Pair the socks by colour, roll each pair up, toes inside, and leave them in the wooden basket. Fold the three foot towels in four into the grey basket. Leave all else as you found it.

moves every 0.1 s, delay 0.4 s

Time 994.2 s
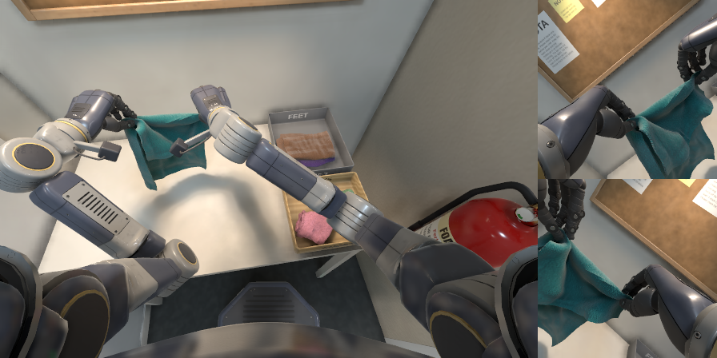C558 R457599360472581552462441571003t516539625i521558626m504556626r487549622l472551609e546612292 L415591347503581559496559419002t516464625i522447626m504445626r487453622l472451609e446627269 E500558

hold
hold
hold
hold
hold
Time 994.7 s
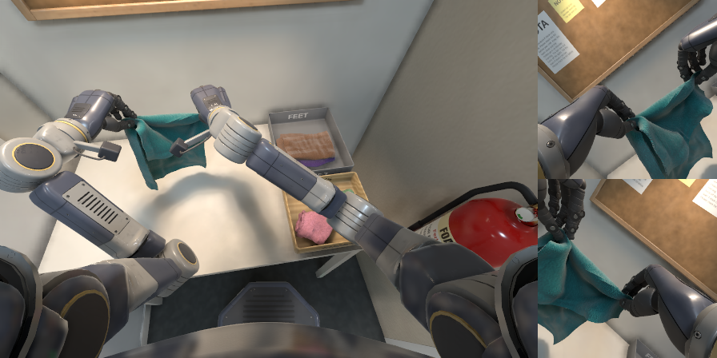C558 R457599360472581552462441571003t516539625i521558626m504556626r487549622l472551609e546612292 L415591347503581559496559419002t516464625i522447626m504445626r487453622l472451609e446627269 E500558

hold
hold
hold
hold
hold
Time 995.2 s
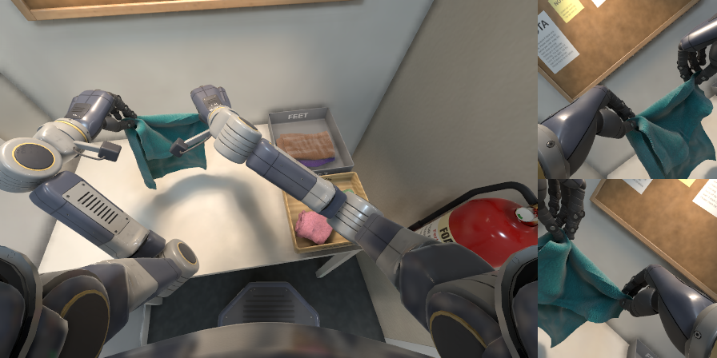C558 R457599360472581552462441571003t516539625i521558626m504556626r487549622l472551609e546612292 L415591347503581559496559419002t516464625i522447626m504445626r487453622l472451609e446627269 E500558

hold
hold
R503497496e503498503 L502499496500503500500
R505495493499499500500 L504498493499506501500
R507494490 L505498490499508501500
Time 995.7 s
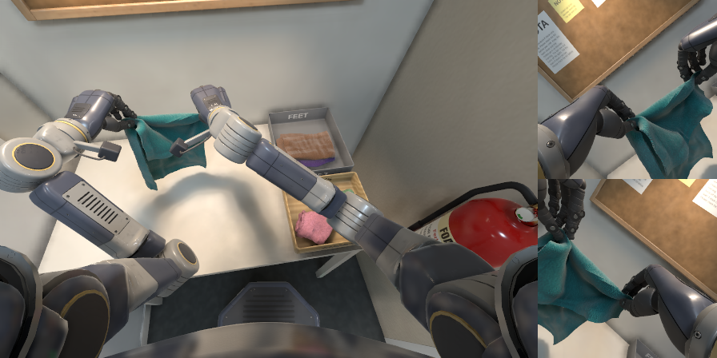C558 R457599360472581552462441571003t516539625i521558626m504556626r487549622l472551609e546612292 L415591347503581559496559419002t516464625i522447626m504445626r487453622l472451609e446627269 E500558

R509493487499499499500 L506499488499510500500
R510492484499499499500 L507499486498512500500e496495509
R510491483498499499500 L508499485498513501500e495494510
R510492484 L508499485498513501500e493496509
R510492484499499499500 L507499485498513500500
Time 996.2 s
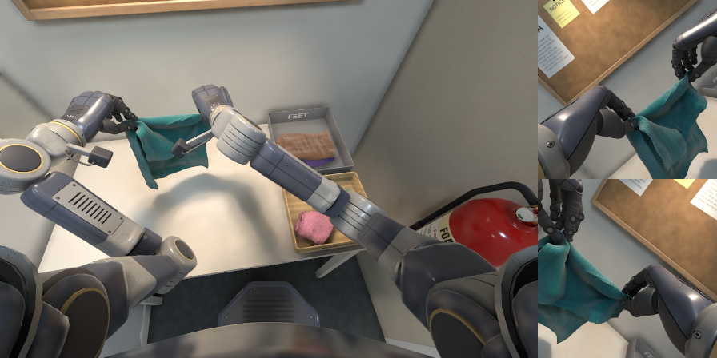C558 R459597357472582550461442572003t516539625i521558626m504556626r487549622l472551609e548612293 L417591344509582557487558419002t516464625i522447626m504445626r487453621l472451609e445626271 E500558

R509493483498499499500 L507499484498513500500e488497505
R509493482498499499500 L507499483498513501500e486498500
R509494481498499499500 L507499483499512501500e485499498
R509495481498499499500 L507499483499511501500e486500497
R509495481499499499500 L507499482498510501500e487500495
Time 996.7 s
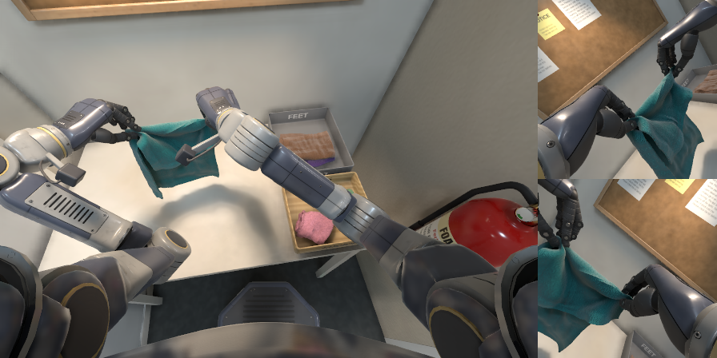C558 R464593348472583548458445572003t516539625i521558626m504556626r487549622l472551609e550613292 L421591337521584551468555423002t517464625i522447626m504445626r487453621l472451609e441624275 E500558

R509494481499498499500 L507499482498510501500e484501489
R510495481498498499500 L507500481498509501500e481503482
R509495480498498499500 L507500480498509501500e480503480
R509495480498499499500 L507500480499509501500e481502480
R509496479498499499500 L507500479499509501500e482501479
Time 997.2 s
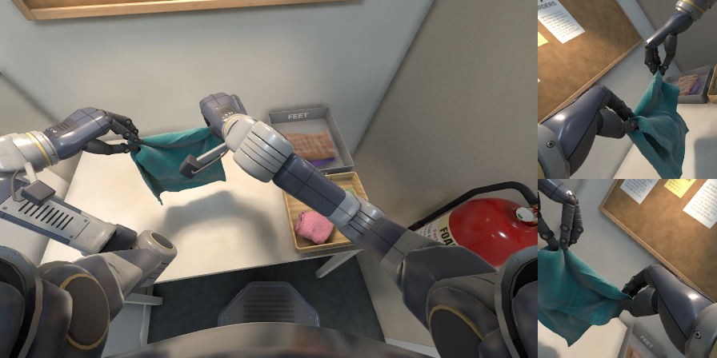C558 R468591339473585545456448573003t516539625i521558626m504555626r487549622l472551609e551614291 L424591328528585544452552429002t517464625i522447626m504445626r487453621l472451609e434623273 E500558

R508497479498498499500 L507500479498509501500e483500479
R508497479498498499500 L507501479498509501500e484499480
R508497480498499499500 L506500480499508501500e486499481
R508498481499499499500 L505500481499507501500e487498483
R506498485499499499500 L505500484499506501500e490498486
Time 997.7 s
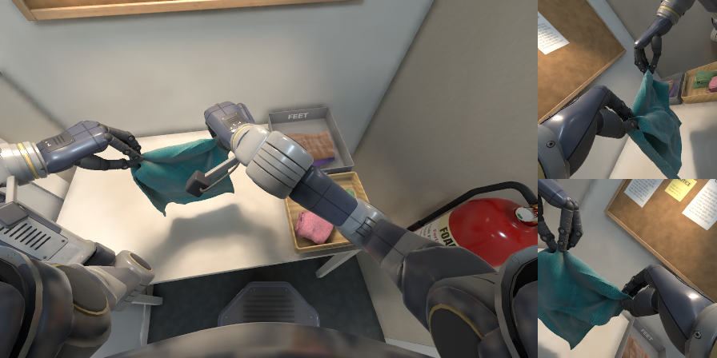C558 R472588329473587541453451574003t516539625i521558626m504555626r487549622l472551609e551615290 L428592318533587536439549437002t518464625i522447626m504445626r487453621l472451609e423625263 E500558

R505499489499499499500 L504500488499505501500e493498490
R503499493 L502500494e496499495
hold
R501499499 L501499499
hold
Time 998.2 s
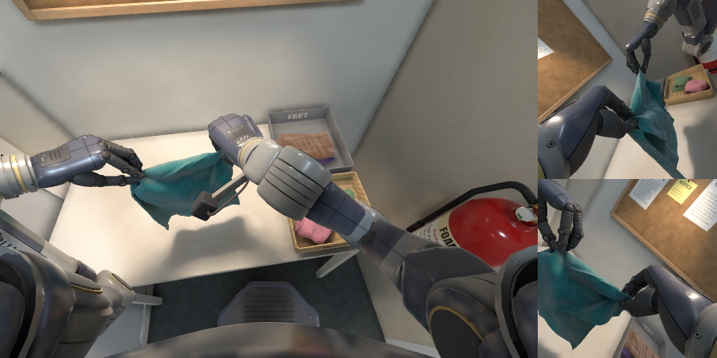C558 R476588319474589538450454574003t516539625i521558626m504555626r487549622l472551609e550615289 L431592307536589528430546445002t518464625i522447626m504445626r487453621l472451609e416624253 E500558

hold
hold
hold
hold
hold
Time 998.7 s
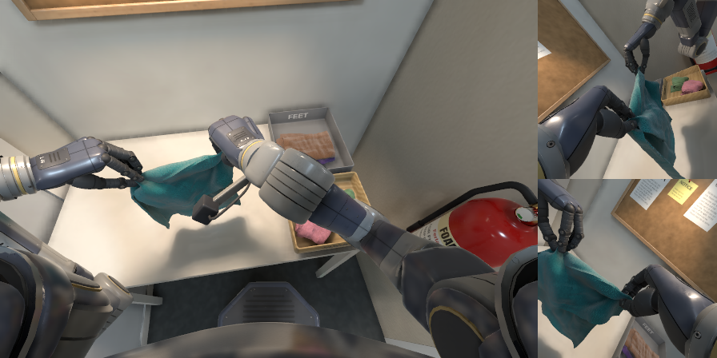C558 R476588317474589537450455574003t516539625i521558626m504555626r487549622l472551609e550615289 L431592306536589527429545447002t518464625i522447626m504445626r487453621l472451609e415624251 E500558

hold
hold
hold
hold
hold
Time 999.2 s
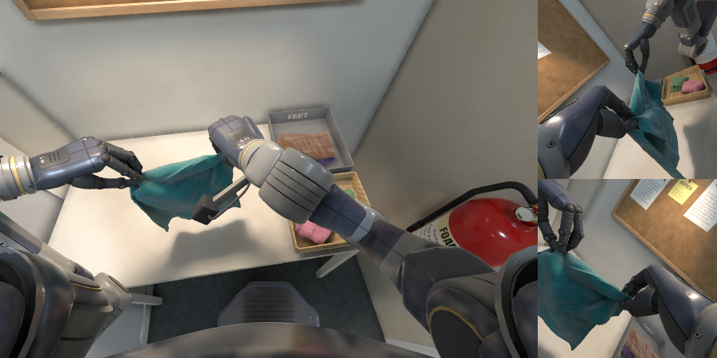C558 R476588318474589537450455574003t516539625i521558626m504555626r487549622l472551609e550615290 L431592306536589527429545447002t518464625i522447626m504445626r487453621l472451609e415624251 E500558

hold
hold
hold
hold
hold
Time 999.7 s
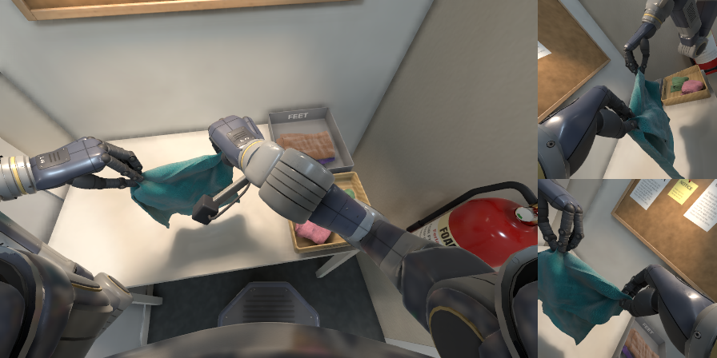C558 R476588318474589537450455574003t516539625i521558626m504555626r487549622l472551609e550615290 L431592306536589527429545447002t518464625i522447626m504445626r487453621l472451609e415624251 E500558

hold
hold
hold
hold
hold
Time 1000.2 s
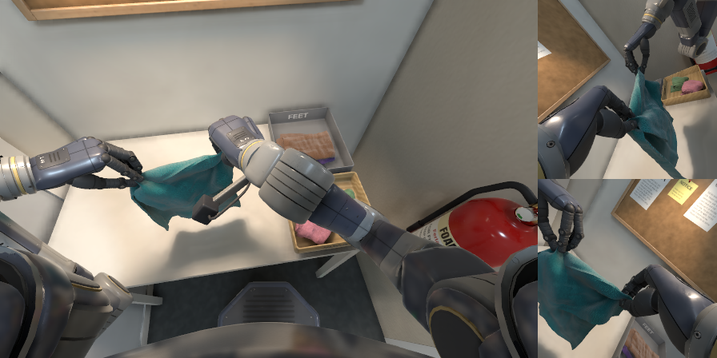C558 R476588318474589537450455574003t516539625i521558626m504555626r487549622l472551609e550615289 L431592306536589527429545447002t518464625i522447626m504445626r487453621l472451609e415624251 E500558

hold
hold
hold
hold
hold
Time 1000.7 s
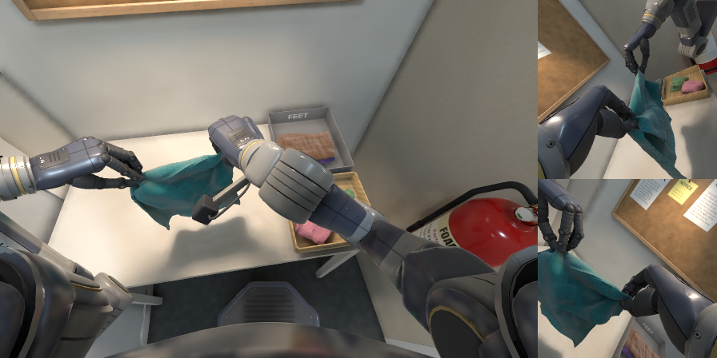C558 R476588318474589537450455574003t516539625i521558626m504555626r487549622l472551609e550615289 L431592306536589527429545447002t518464625i522447626m504445626r487453621l472451609e415624251 E500558

hold
hold
hold
hold
hold
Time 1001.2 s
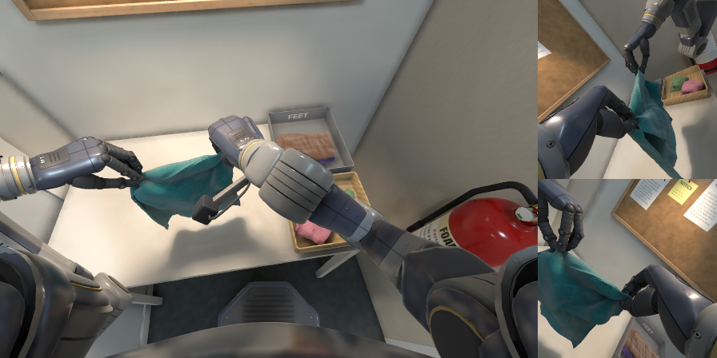C558 R476588318474589537450455574003t516539625i521558626m504555626r487549622l472551609e550615289 L431592306536589527429545447002t518464625i522447626m504445626r487453621l472451609e415624251 E500558

hold
hold
hold
hold
hold
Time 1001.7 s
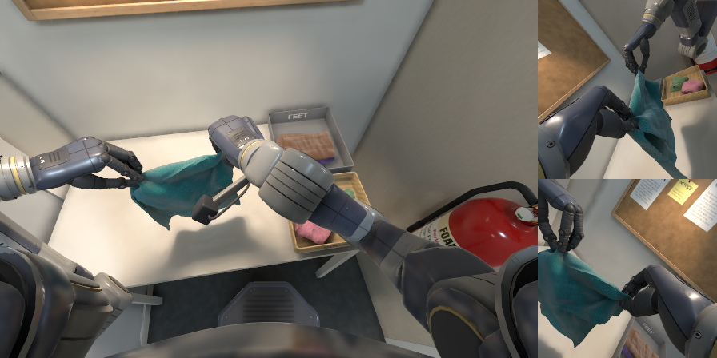C558 R476588318474589537450455574003t516539625i521558626m504555626r487549622l472551609e550615289 L431592306536589527429545447002t518464625i522447626m504445626r487453621l472451609e415624251 E500558

hold
hold
hold
hold
hold
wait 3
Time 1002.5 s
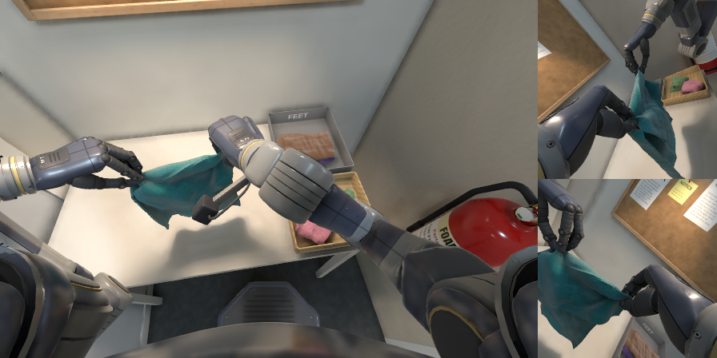C558 R476588318474589537450455574003t516539625i521558626m504555626r487549622l472551609e550615289 L431592306536589527429545447002t518464625i522447626m504445626r487453621l472451609e415624251 E500558

R501504497 L502504497
R501510495 L502509496e507504492
R502515494499501499500 L502514495499500501500e510505487
R502518494 L502518494e512506486
R501520495499501500500 L502520495e515507486
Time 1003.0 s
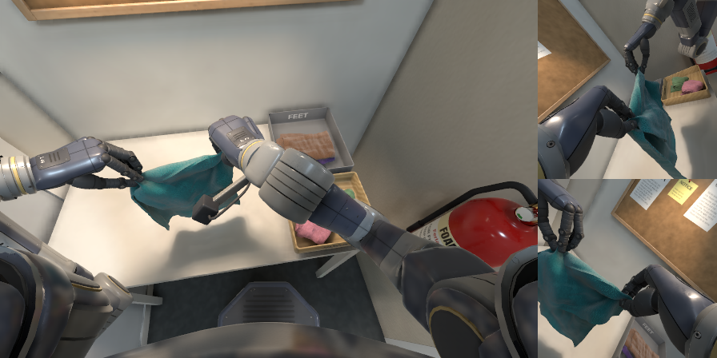C558 R476588317474589537450455574003t516539625i521558626m504555626r487549622l472551609e550615289 L431593306536589527429545447002t518464625i522447626m504445626r487453621l472451609e415624251 E500558

R502520496499501500500 L501520496500500501500e514506488
R502518498499501499500 L501519497499500502500e513504491
R501517499499501499500 L501517499e512503493
R500516502 L500515502
R500514506500501500500 L500513506
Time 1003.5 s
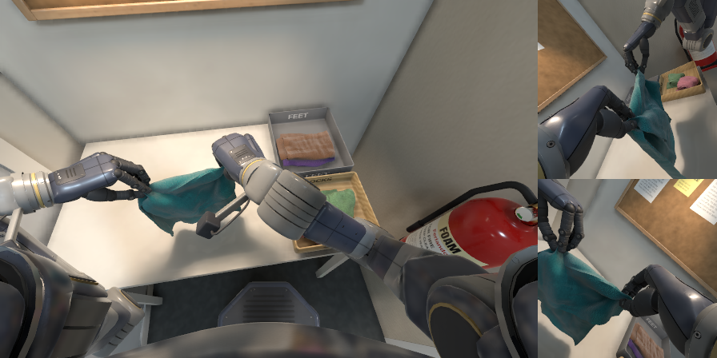C558 R476596315475590536450456575003t516539625i521558626m504555626r487549622l472551609e553621281 L432601304536590526428544446002t518464625i522447626m504445626r487453621l472451609e422627245 E500558

R499512512 L499512512
R498511518 L498511517
R498510521 L498510520500500501500
R498510520 L498511520
R498511517 L498512518
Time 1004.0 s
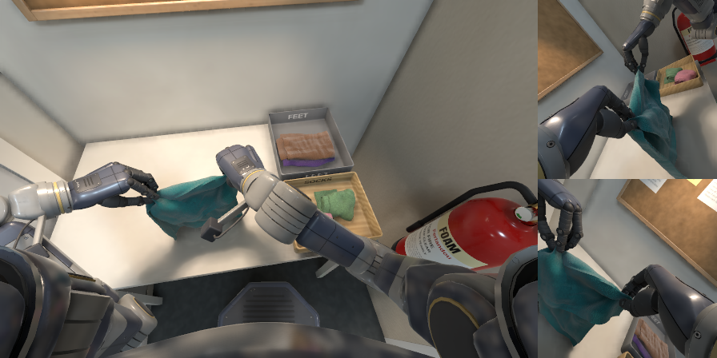C558 R476607317477591536452458577003t516539625i521558626m504555626r487549622l472551609e556626272 L431611306535590525428543446002t518464625i522448626m504445626r487453621l472451609e428629242 E500558

R499512516500500500500 L498512516
R499513515 L498512515500500501500
R499513514 L499513514
R499514514499500500500 L499514514
R499514514 L499514514
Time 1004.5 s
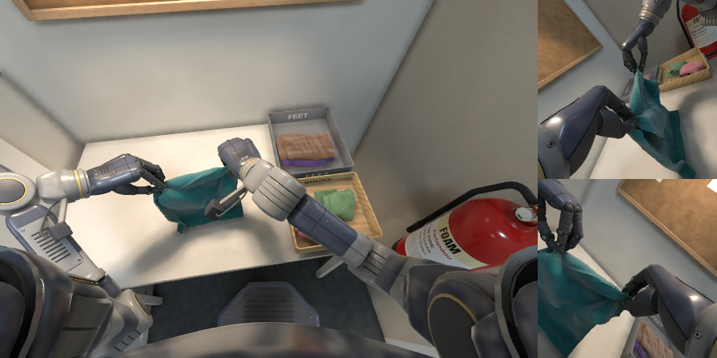C558 R475612327477591535451458577003t516539625i521558626m504555626r487549622l472551609e558626271 L430617316534591525427542446002t518464625i522448626m504446626r487453621l472451609e426629243 E500558

R499514514 L498514514
R499514514e503498504 L498514514500500501500
R499514514500500500500 L498513514500499501500
R499514514 L499513514
R499514514500501500500 L499513513500499501500
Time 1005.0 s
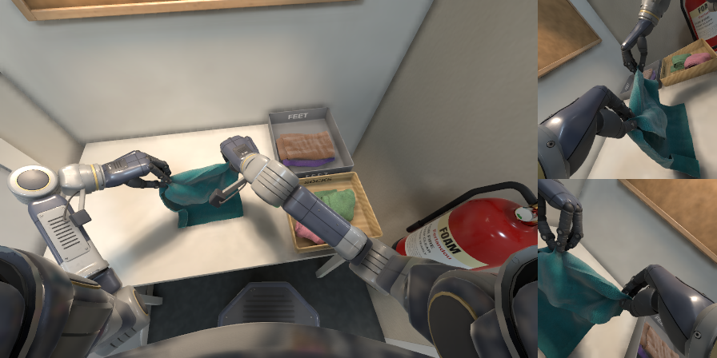C558 R473621337478591534451459577003t516539625i521558626m504555626r487549622l472551609e559626271 L429626325534591524427541446002t518464625i522448626m504446626r487453621l472451609e425628245 E500558

R499514513499501499500 L499513513
R499514513499502499500 L499513514500498501500
R498515514 L499513514
R499515514500501500500 L499512513500499501500
R499514514500501500500 L499512513499498501500
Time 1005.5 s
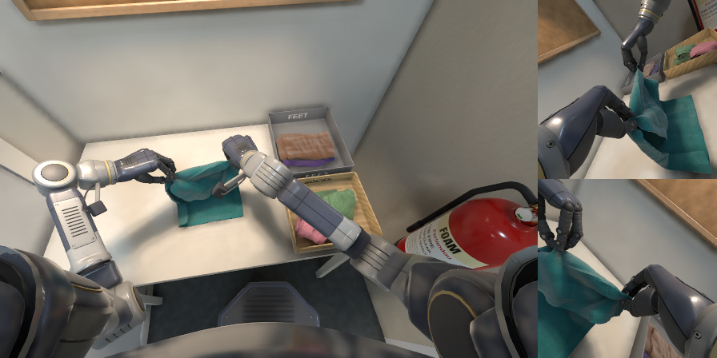C558 R472629345478592534452460578003t516539625i521558626m504555626r487549622l472551609e560625273 L427634333532592524427540445002t518464625i522448626m504446626r487453621l472451609e423627248 E500558

R499514513500502500500 L500513514e493497505
R499514513 L500513514500499501500e493496505
R499514513499501500500 L499512513500498501500e495497506
R500514514499502500500 L499512513
R500514514 L499513514500499501500
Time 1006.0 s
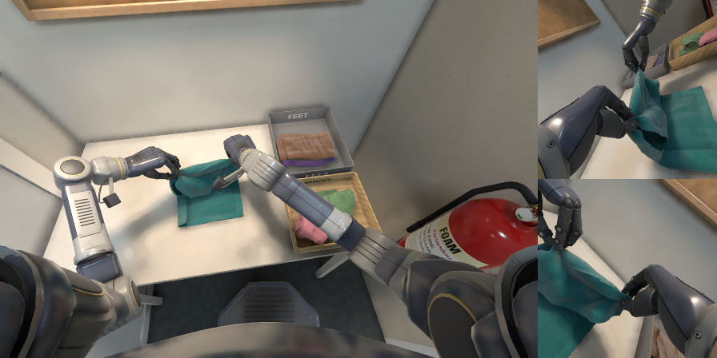C558 R471638353480592533453461579003t516539625i521558626m504555626r487549622l472551609e558624276 L426642342531592524428539442002t518464625i522448626m504446626r487453621l472451609e421626251 E500558

R499514514500501500500 L499512514500498501500
R499514514500502500500 L499512514
R499514514 L500513514500498500500
R500513514500501500500 L500513514500497500500
R500513514500501500500 L500512514
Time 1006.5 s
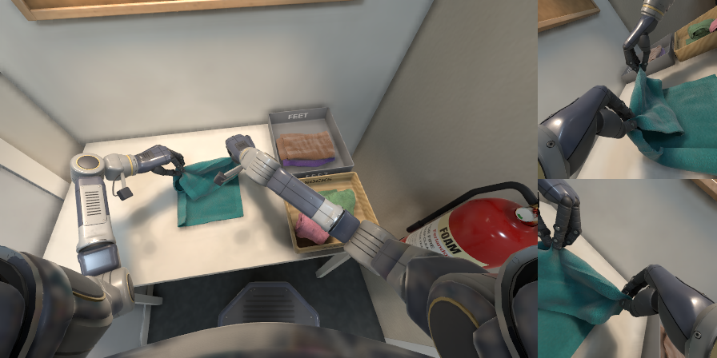C558 R470646361481593533455463581003t516539625i521558626m504555626r487549622l472551609e556622279 L425650350529593524429537440002t518464625i522448626m504446626r487453621l472451609e418624254 E500558

R500513513500502500500 L500511513501498501500
R500511512 L500510512501498501500
R501508509 L500508510500498500500
R501505507 L500506507
R501502503
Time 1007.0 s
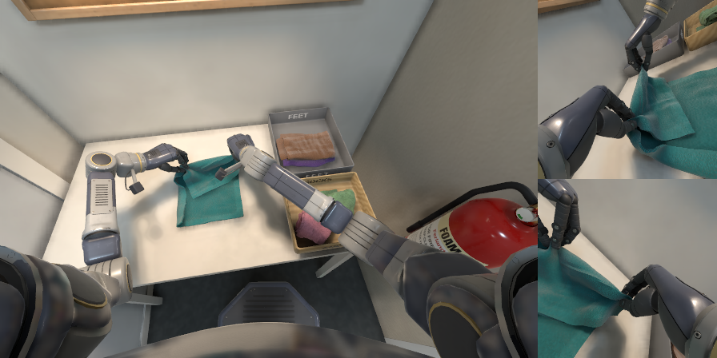C558 R469654370483593533457463583003t516539625i521558626m504555626r487549622l472551609e553619284 L425657358528593524431537437002t518464625i522448626m504446626r487453621l472451609e416623259 E500558

hold
hold
R501499499500501500500 L501499499
hold
hold
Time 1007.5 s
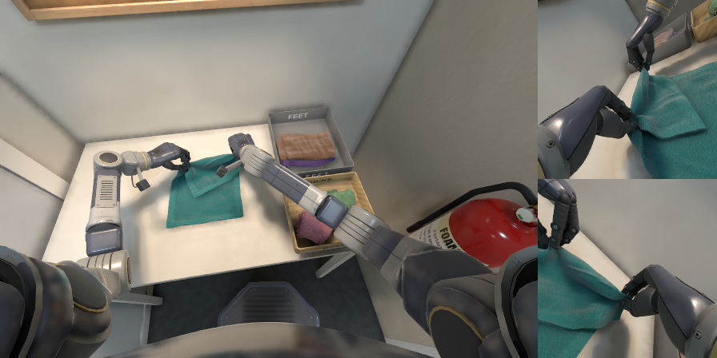C558 R469658374483593533458463583003t516539625i521558626m504555626r487549622l472551609e551618286 L424661362528593525433537436002t518464625i522448626m504446626r487453621l472451609e415621263 E500558

hold
R501500499 L501499499
R501501500t501510496i500495498m500500499r500507501l499506501 L501500500t499488495i499505498m500499499r499493501l499494501
R500501501t500493499i500508499m500512499r500516501l498517501 L500501501t498505499i500487502m500488500r499483501l498483501
R500501502t499481500i500515500m500517500r499526501l499522500 L500501502t498517499i500480499m500486499r499476500l500476500
R501502503t499479500i500516499m500514499r500518500l501516499 L501502503t498520500i500481499m500483500r500483500l501479499
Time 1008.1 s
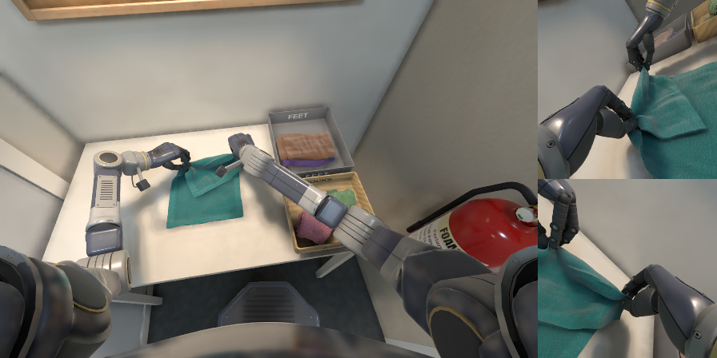C558 R469658374483593533459463583003t516539625i521558626m504555626r487549622l472551609e550618286 L424661362527593525433537436002t518464625i522448626m504446626r487453621l472451609e415621263 E500558

R501502503m500510500r501508498l501509499 L501503503t499514500i500486498r501491499
R501502503t500495500r501504498l501506499 L500502502t500505500i500494499r501494500l501494499
R500501502i500501500r500503499 L500501502
R500501501 L501501502
R501501500i500499500
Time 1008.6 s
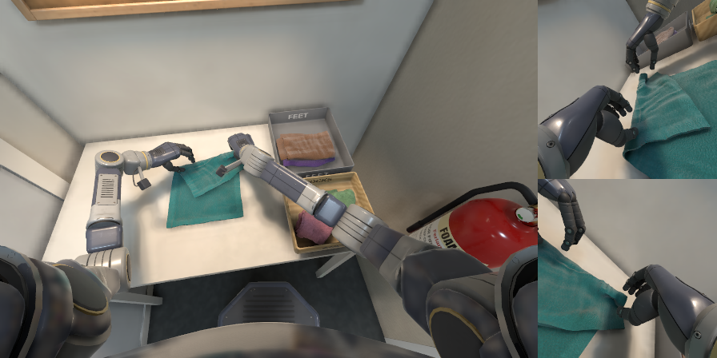C558 R469660376483593533459463583037t515520625i521573626m504572625r487573623l472573610e550617287 L424662364528593525433537436036t515480625i521428626m504428625r486429622l472426610e415620264 E500558

R501500500
L501499499
hold
hold
R502494498 L499494499500499501500
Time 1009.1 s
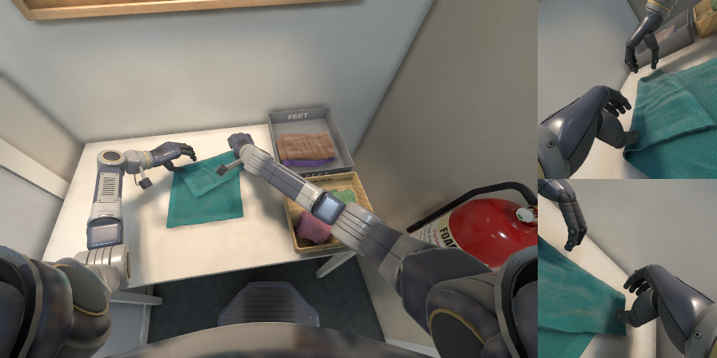C558 R468661377483593533459463583042t515518625i521576625m504576625r487576621l472578609e549616288 L424663365527593525433537436043t515482624i521424625m504424626r487425622l472422609e415620266 E500558

R503488497499500500500e505497504 L497488498499498501500
R503483495498500499500e507496505 L496482496499497501500
R503479493498501499500e506497504 L496479495498497502500
R503479491498501499500 L495479493498496503500
R504482490497501499500 L495482492498496502500
R503489488496501498500 L496489491497495502500
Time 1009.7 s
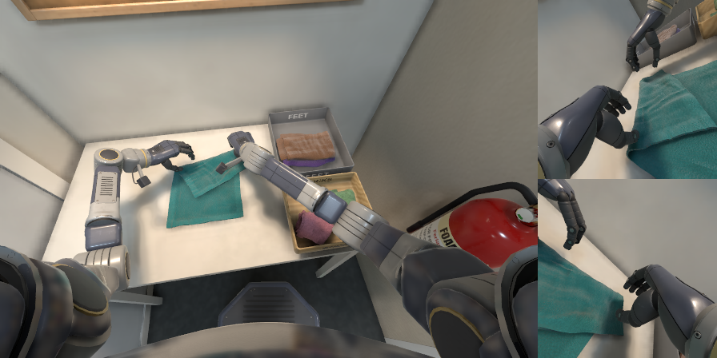C558 R469657376484593532459464584042t515518625i521575625m504576625r487576621l472578609e550616288 L423660365526593525434536434043t515482625i521424625m504424626r487425622l472422609e415620265 E500558

R502495487496501498500 L496494490497493502500
R501499485496501498500 L497498486497492502500e504506486
R501500482496501498500 L498499483496491502500
R500501479496501499500 L499500480496490502500
R500502478496501499500 L499501477496490503500
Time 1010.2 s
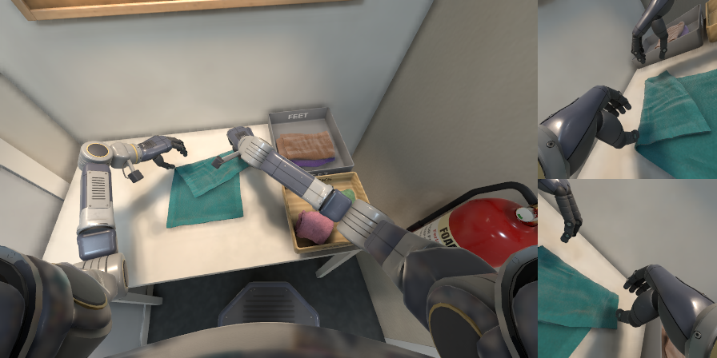C558 R470649371487595527459470586042t515518625i521575625m504576625r487576621l472578609e552615289 L419652361520595523439530427043t515482625i521424625m504424626r487425622l472422609e414621261 E500558

R499503477496501498500 L500501475496490503500
R498504476496501498500 L500501475496490502500
R498504476496501498500 L500502475496490502500
R499505476496501498500 L500501475496491502500
R499505477496501498500 L501501476496491502500
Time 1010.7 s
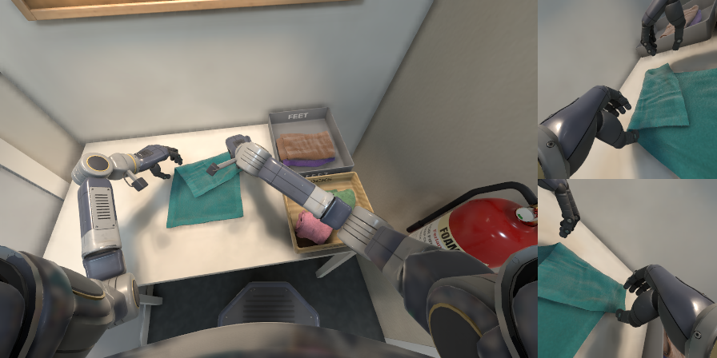C558 R470650361490598520460478589042t515518625i521575625m504576625r487576621l472578609e552618286 L417652351512598519452522415043t515482625i521424625m504424626r487425622l472422609e420626252 E500558

R499505478496501498500 L502502477496490503500
R500506480497501499500e501502496 L502504480496491502500
R500507481497501499500 L502506482496493501500
R500509482497501499500 L501508483497493501500
R500511482498501499500 L502510483497493501500
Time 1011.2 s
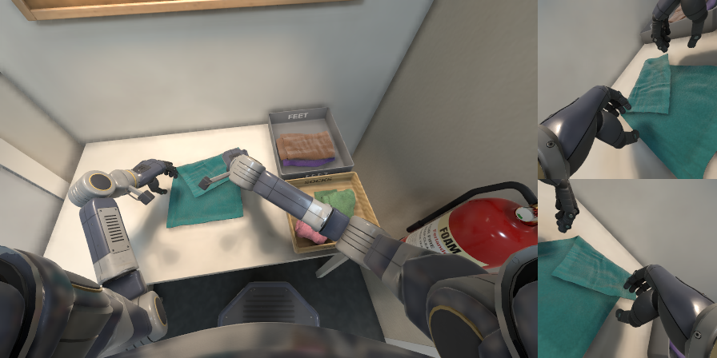C558 R469653348494599512462486591042t515518625i521575625m504576625r487576621l472578609e552621282 L417653338505599513468514406043t515482625i521424625m504424626r487425622l472422609e434631243 E500558

R500512482498501499500 L502512483497493501500
R500513482497501499500 L502513484497493500500
R500513484497501499500 L502514485498494500500
R501513486498501499500 L502514487498494501500
R501511489 L502511490498495501500
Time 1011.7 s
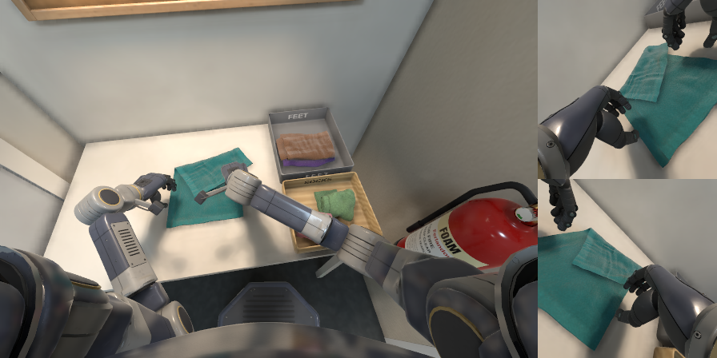C558 R469658338497600508463492593042t515518625i521575625m504576625r487576621l472578609e552623278 L418658328502600508482508402043t515482625i521424625m504424626r487425622l472422609e448632238 E500558

R500508491499500500500 L501507493498497501500
R500504495499500500500 L501504496
L501501498500499500500
hold
hold
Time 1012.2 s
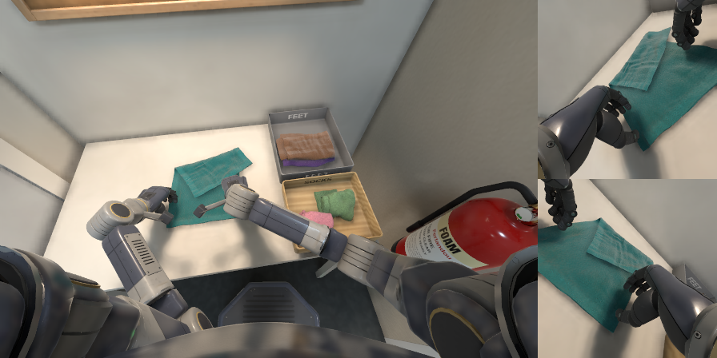C558 R469665331498600504465496593042t515518625i521575625m504576625r487576621l472578609e552625273 L418665322501600504493504400043t515482625i521424625m504424626r487425622l472422609e460630236 E500558

hold
R501501499 L500502499
R501504499 L500505499
R502508498 L500508499
R502510498 L500510499
R502511498 L500510499
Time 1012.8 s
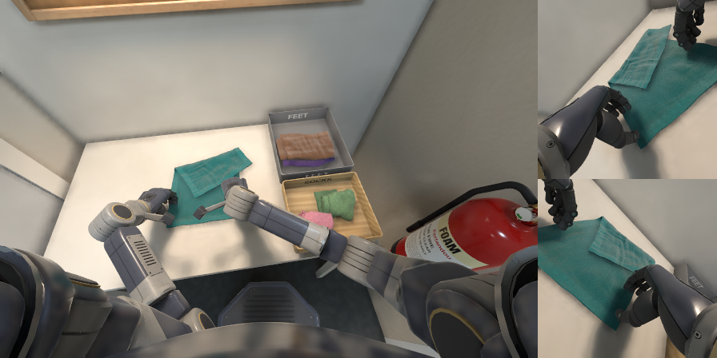C558 R469666330498600503465497594042t515518625i521575625m504576625r487576621l472578609e552625273 L418666321500600503494503400043t515482625i521424625m504424626r487425622l472422609e462630235 E500558

R502510498 L500509499
R501508499 L500508499
R501506499 L500506499
hold
hold
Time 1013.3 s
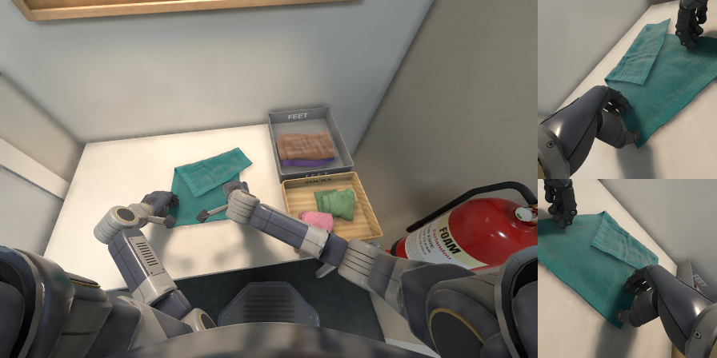C558 R469671329498600503465497594042t515518625i521575625m504576625r487576621l472578609e552626271 L418671321500600503494503400043t515482625i521424625m504424626r487425622l472422609e462630235 E500558

Rt501500500
Lt499500500
R501504499t501504500i500496500m500496500r500496500l500495500 Lt499495500i500504500m500505500r500505500l500505500
Rt500505500m500495500l500494500 Lr500506500
Ri500496500m500495500r500495500l500494500 Lt500495500i500504500m500505500r500506500l500505500
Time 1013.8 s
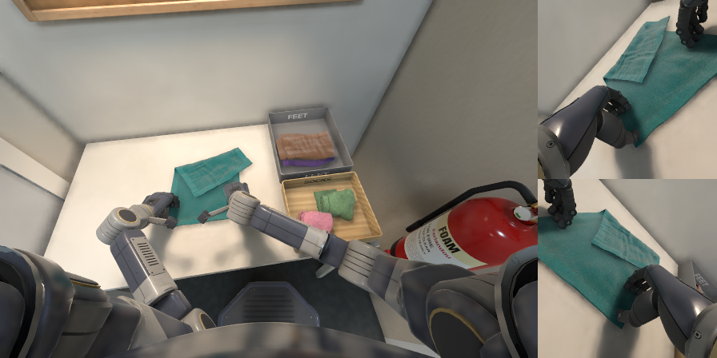C558 R469672330498600503465496593042t515519624i521575625m504576625r487576621l472578609e552626271 L417673321500600503495503400042t515482624i521424625m504424625r487425622l472422609e462630236 E500558

Rt500505500i500496500m500495500r500496500l500494500 Lt500495500i500504500m500505500r500506500l500505500
Rt500505500i500496500m500495500r500496500l500495500 Lt500495500i500504500m500505500r500506500l500505500
Rt500505500i500496500m500495500r500496500l500495500 Lt500495500i500504500m500505500r500506500l500505500
Rt501506500i500496500m500495500r500496500l500495500 Lt500494500i500504500m500506500r500506500l500505500
Rt501506500i500495500m500495500r500496500l500495500 Lt500494500i500504500m500506500r500506500l500505500
Rt501507500i500495500m500494500r500496500l501495500 Lt500493500i500505500m500506500r500506500l500505500
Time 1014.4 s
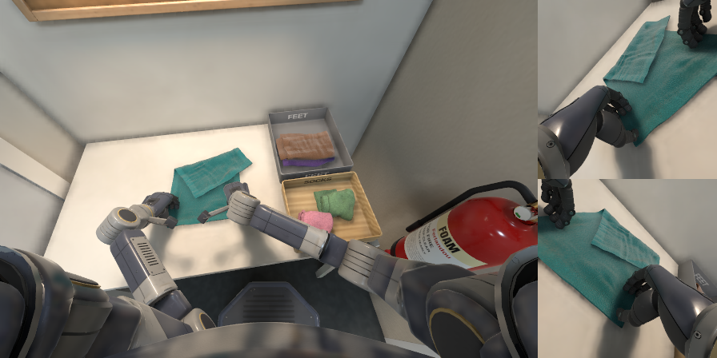C558 R469672330498600503465497593036t515520624i521571625m504571625r487571621l472571609e552626271 L417672321500600503495503400036t515480624i521428625m504429625r487431622l472428609e462630236 E500558

Rt500507500i500495500m500494500r500496500l501495500 Lt500493499i500505500m500506499r500506500l500505500
Rt500508500i500495500m500494500r500496500l500495500 Lt500492499i500505500m500506499r500506500l500505500
Rt500508499i500495500m500494499r500496500l500495500 Li500505500m500506500r500506499l501505500
Rt501509499i500495500m500494499r500496500l500495500 Lt500495500i500505500m500505500r500506499l501505500
Rt501508500i500495500m500494500r500495500l500495500 Lt500495500i500505500m500505500r500506500l500505500
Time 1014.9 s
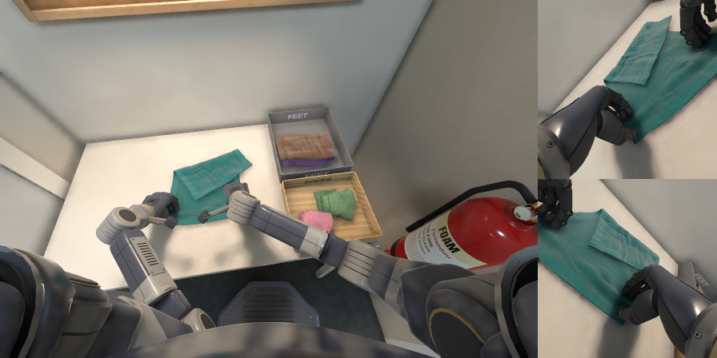C558 R469672330498600503465497593024t515524625i521564625m504562626r487564621l472562609e552626271 L417672321500600503494503400023t515475625i521435625m504438626r487442622l472437609e462630236 E500558

Rt501506500i500494500r500495500l500495500 Lt500495500i500505500m500506500l500505500
Ri500494500m500494500r500495500l500495500 Lt501493500i500506500m500506500l500505500
Rt500501499i500493499m500493499r500495500 Lt500493500i500506500m500507499l500505500
Rt500504499m500496499r500494500 Lt500497500i499506499m500502499
Rt501512497i500494498m500497498r500494500 Lt500492498i499504499m501504498
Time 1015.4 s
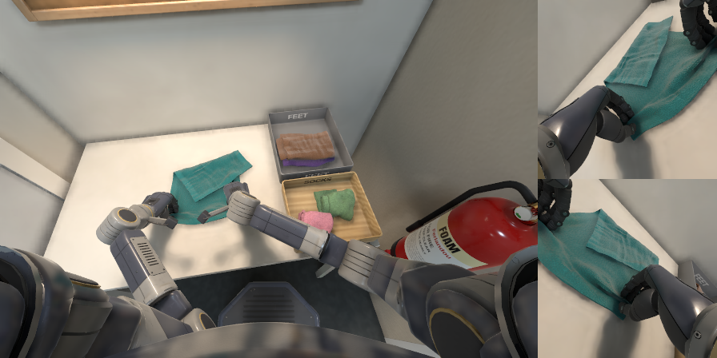C558 R469672330498600503465496593009t515532625i521557626m504555626r487558621l472555609e552626271 L417672321500600503494503400010t515469625i521442625m504445626r487450621l473444609e462630236 E500558

Rt501519495i499492497m500496497 Lt501485495i499507497m501507497
Rt502523493i499490496m500495497 L500504498t502478493i499510496m501509497
Rm500494497 Lt502477492i499512495m501509496
Ri499488495
Rt501521492m501493497
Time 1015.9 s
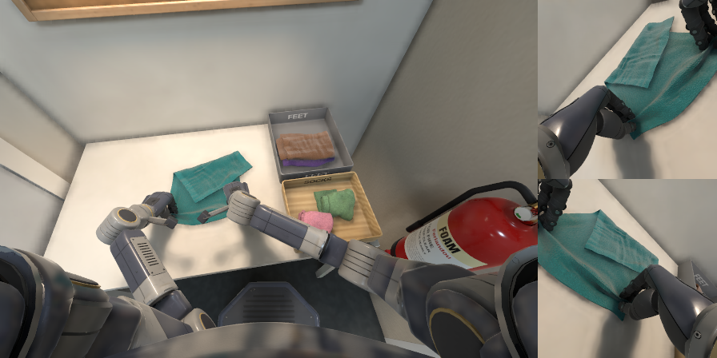C558 R469672330498600504465496593003t515533625i521551626m504551626r487549622l472549609e552626271 L417672321500600503494503400003t515466626i521448626m504448627r487453622l472451609e462630236 E500558

hold
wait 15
R501498499 L500498499500500499500
R501492499501501500500 L500491499501499499500
R500483501 L500483500502499500500e504499502
R499475502502501501500 L501475500503498500500
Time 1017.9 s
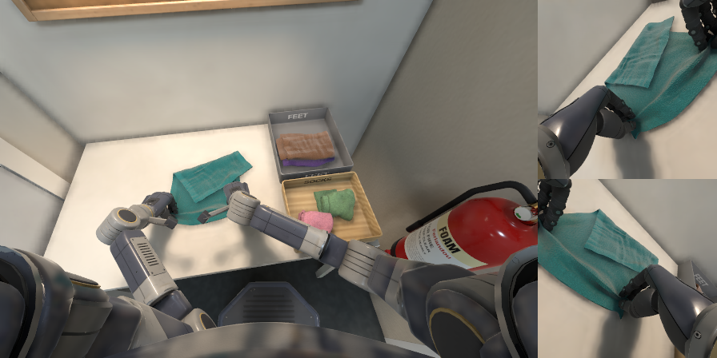C558 R469672330498600504465496593000t516536625i523552626m504551626r487547622l472549609e552626271 L417672321500600504494504400000t515464625i522448626m504449627r487453622l472451609e462630236 E500558

R499471503503501501500 L500471501503498500500
R499470503504501501500 L501470502503498500500
R499470505505500502500e501496509 L500470503505498500500
R498471506505499502500 L499471504506499500500
R499471507506499502500 L499471505506499500500
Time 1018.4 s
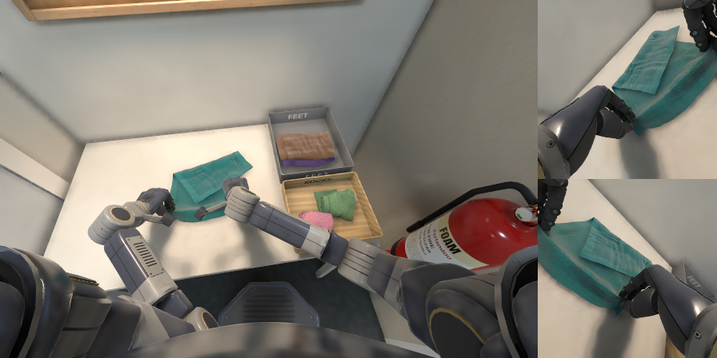C558 R469664330497600506466494594000t516536625i523552626m504551626r487547622l472549609e552626271 L418664321500600507497507400000t515464625i522448626m504450626r487453622l472451609e464630236 E500558

R499471508506499502500 L499471506506498500500
R499471510506499502500 L498471507507498500500
R498471510506499502500 L498472508507499500500
R498472511506499503500 L498472508506499500500
R498472512506499503500 L498472509506498500500
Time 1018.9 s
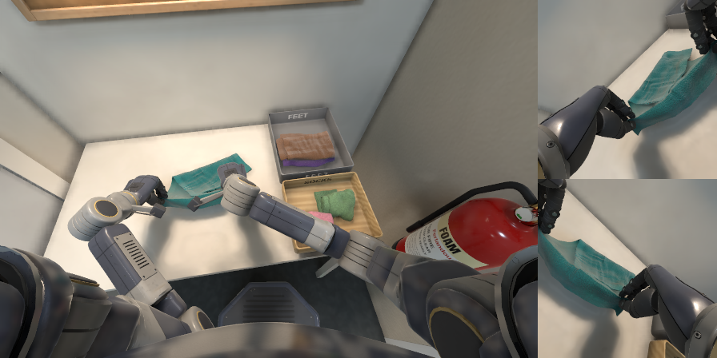C558 R468648334494599516466483593000t516537625i523552626m504551626r487547622l472549609e552624275 L417648324500599516500516401000t515464625i522448626m504450626r487453622l472451609e461630236 E500558

R498472512506499502500 L498472510507498500500i498512495
R497472512506499502500 L498472510507498500500
R497473513506499503500e499491514 L497473510506499500500
R498474513506499503500 L497473510507499500500
R498474513506499502500 L497473511507498500500
